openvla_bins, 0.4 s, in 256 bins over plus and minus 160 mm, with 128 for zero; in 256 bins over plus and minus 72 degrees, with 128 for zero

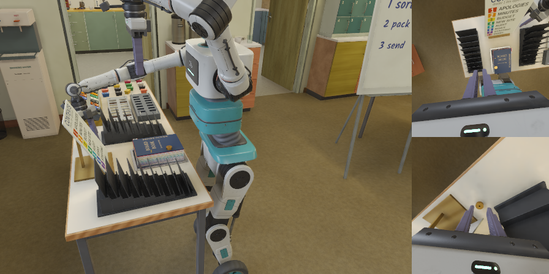R -536 25 1360, 22 91 34, 42 -40 81, 38. L -221 -223 951, -3 88 48, -35 -46 82, 14. Base. Camera 1540, 3 -87 -49

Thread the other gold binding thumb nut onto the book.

127 137 131 128 127 128 76 128 128 128 128 128 128 27 128 128 128
